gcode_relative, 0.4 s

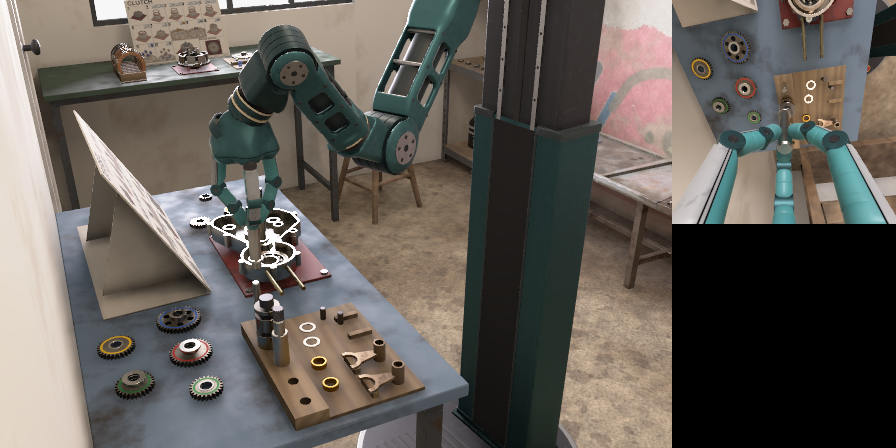R 528 72 1033, 0 1 -100, -70 72 1, 10, tips 0 -12 152, 12 7 152, -12 7 152. Base. Camera 886 922 1451, -46 -78 -43, -85 52 -3

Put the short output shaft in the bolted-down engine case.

G91 G1 X-8.6 Y-95.1 Z0.0 A0.0 B-0.3 C-7.8 S15.4
